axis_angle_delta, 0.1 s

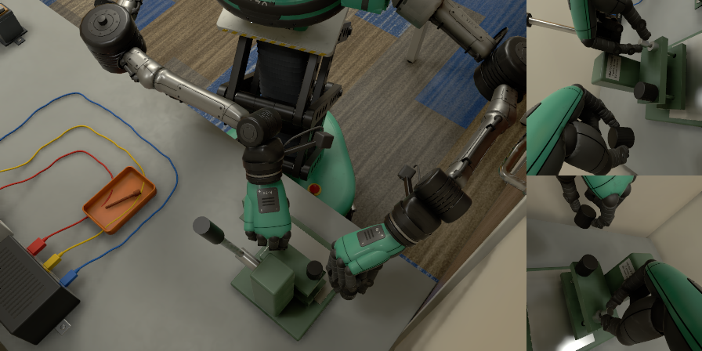R 537 183 117, 6 2 -100, 89 44 7, 1, tips 16 35 124, 16 56 126, 6 45 63, -10 43 56, -22 42 51. L 583 324 142, 47 9 -88, -35 93 -10, 13, tips 14 -27 124, 15 -65 125, 7 -45 63, -10 -43 57, -22 -42 51. Base. Camera 853 309 958, -45 -20 -87, -35 94 -4

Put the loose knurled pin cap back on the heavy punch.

right position: -0.1 0.0 -0.9; rotation: 0.80 -0.60 0.00 0.1; gripper: 0.0; thumb: 0.2 1.2 -0.4; index: 0.2 -1.2 -0.4; middle: 0.0 -0.1 0.0; ring: 0.0 0.0 0.0; little: 0.0 0.0 0.0
left position: 0.0 0.0 0.0; gripper: 0.0; thumb: 0.1 -0.8 -0.2; index: 0.1 0.8 -0.2; middle: 0.0 0.1 0.0; ring: 0.0 0.0 0.0; little: 0.0 0.0 0.0
base: 0.0 0.0 0.0
